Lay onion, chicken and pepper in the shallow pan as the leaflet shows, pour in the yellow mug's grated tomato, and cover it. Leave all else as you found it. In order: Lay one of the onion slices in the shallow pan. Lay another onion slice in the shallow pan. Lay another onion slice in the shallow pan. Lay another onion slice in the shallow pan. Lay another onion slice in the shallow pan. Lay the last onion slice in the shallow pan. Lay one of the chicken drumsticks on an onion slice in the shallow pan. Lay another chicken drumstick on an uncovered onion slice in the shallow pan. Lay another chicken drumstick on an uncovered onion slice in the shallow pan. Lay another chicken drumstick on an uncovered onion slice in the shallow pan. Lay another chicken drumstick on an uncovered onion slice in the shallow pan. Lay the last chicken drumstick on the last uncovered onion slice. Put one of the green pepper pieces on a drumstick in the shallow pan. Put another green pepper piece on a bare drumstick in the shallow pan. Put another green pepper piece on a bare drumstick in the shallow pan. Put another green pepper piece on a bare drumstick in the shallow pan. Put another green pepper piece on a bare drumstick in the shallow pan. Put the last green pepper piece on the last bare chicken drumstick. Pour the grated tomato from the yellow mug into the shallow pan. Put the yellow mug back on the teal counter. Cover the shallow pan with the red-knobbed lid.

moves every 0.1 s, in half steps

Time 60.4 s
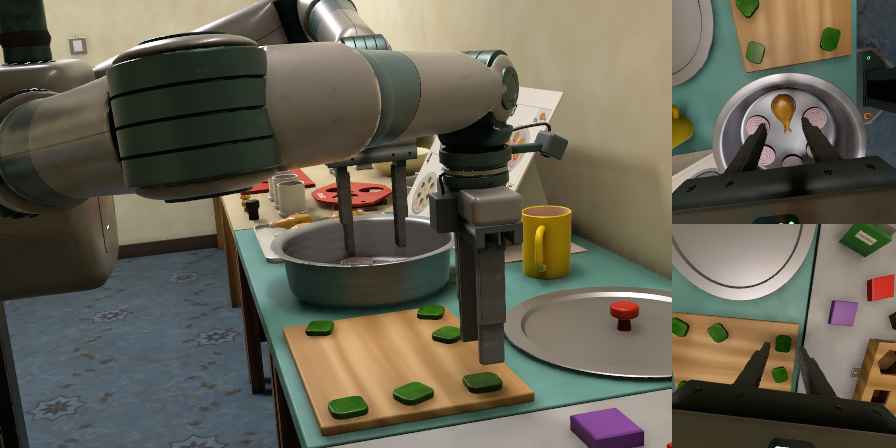C514 R532588443500600500515500401051e475516380 L509583532500600500402500481065e484495614

L482466645500530500500
L483478653500540500500e438510632
L483488655502546500500e430514631
L483492655502550500500e425522626
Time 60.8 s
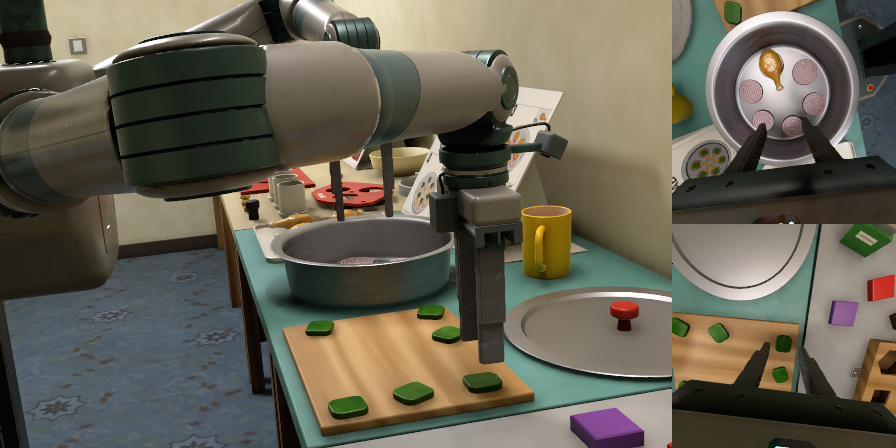C514 R532588443500600500515500401051e475516380 L506577556501600500400501499065e473495637

L481496655502550502500e419530623
L481498655502550502500e414534617
L481500655502550502500e409532608
L483500655502550500500
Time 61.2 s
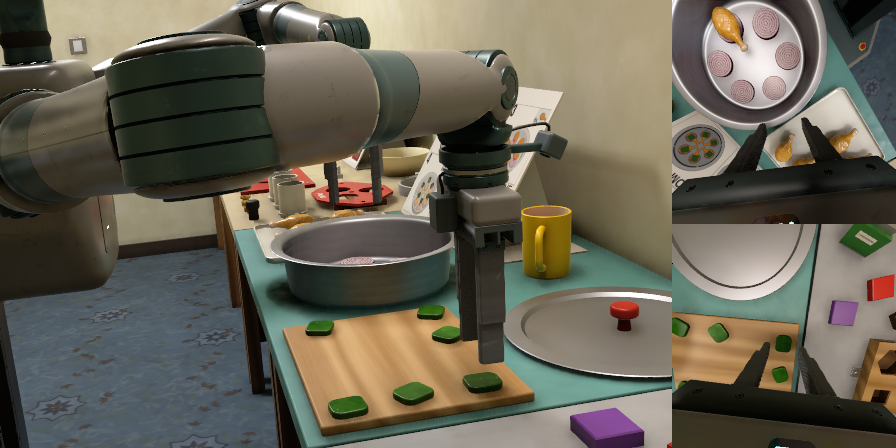C514 R532588443500600500515500401051e475516379 L503577585500600500405500532065e458500658

L483500655502550500500
L481504657502550500500
L481508657502544500500e400538574
L481512653502538500500e403536564
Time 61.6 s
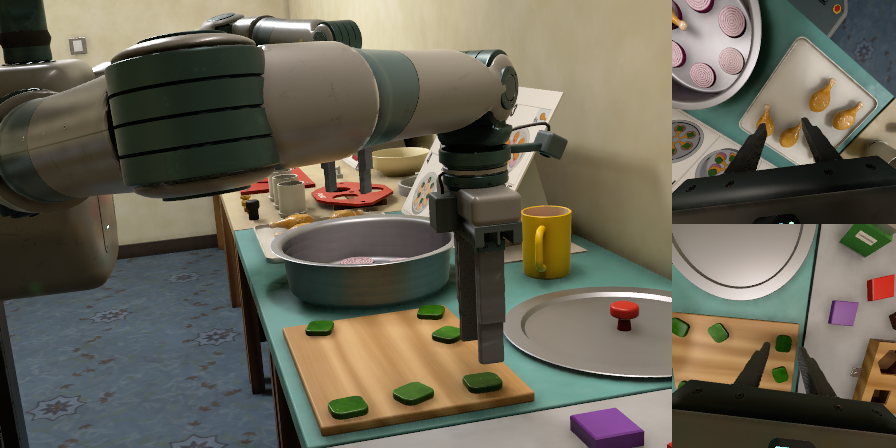C514 R532588443500600500515500401051e475516379 L500578611500600500418501558065e440507673

L483520643502528500500e413534552
L485530627502518500500e427536542
L490536596502510500500
L493534562
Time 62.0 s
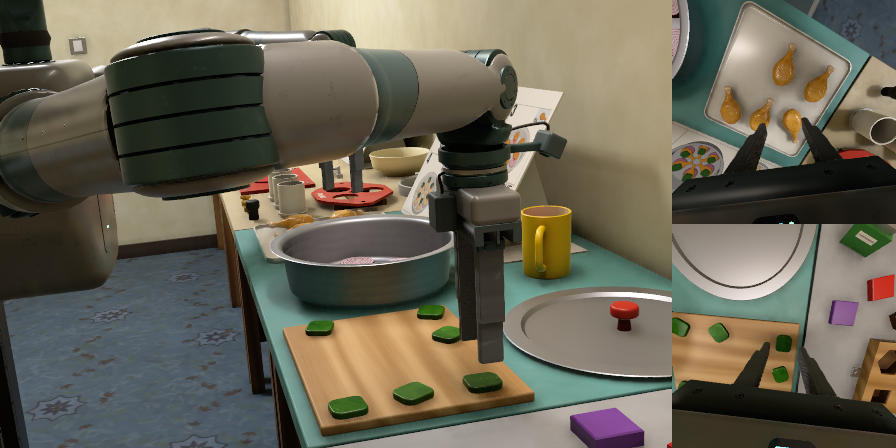C514 R532588443500600500515500401051e475516379 L497582634500600499427500568065e426513681

L495528532
L496518514
L497510504
hold
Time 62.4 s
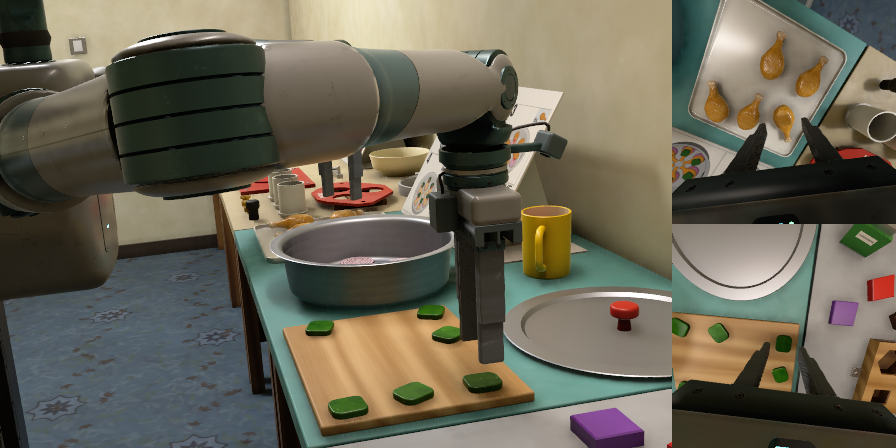C514 R532588443500600500515500401051e475516380 L497586638500600500427500569065e424515682

hold
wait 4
L498498498
hold
hold
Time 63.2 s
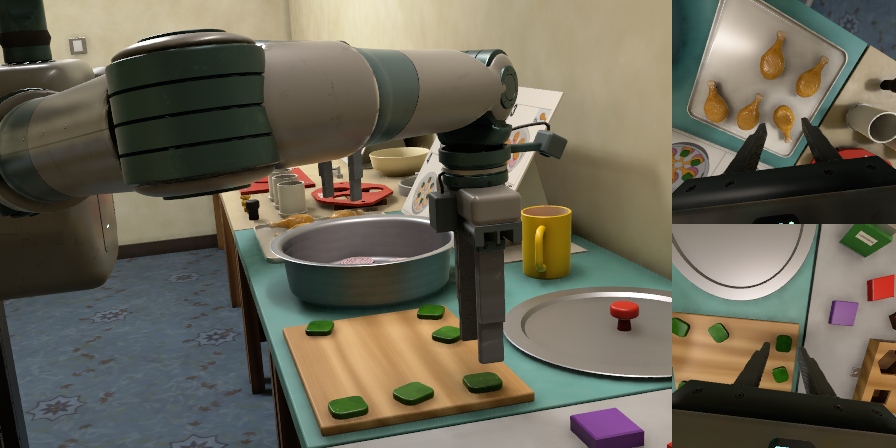C514 R532588443500600500515500401051e475516380 L497586637500600500427500569065e424515682

hold
L498520500500498500500
L498542500500496500500
L498556500
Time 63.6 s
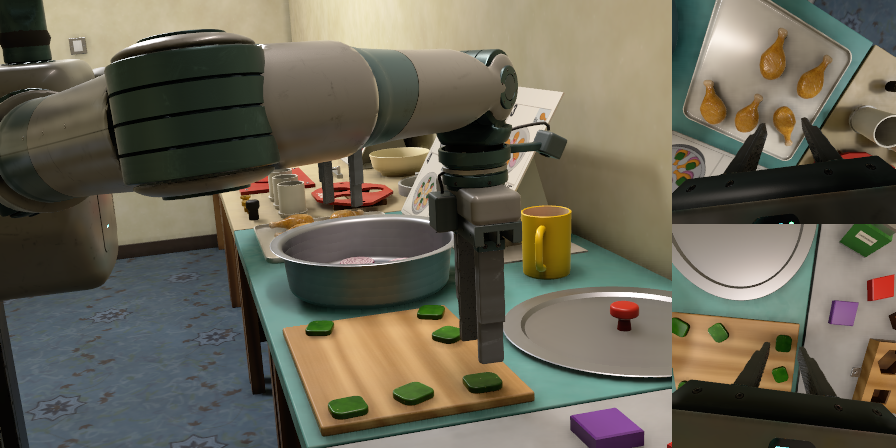C514 R532588443500600500515500401051e475516380 L497591637500600500426500568065e425517682

L498554500
L498540500
L498524500
L498512500
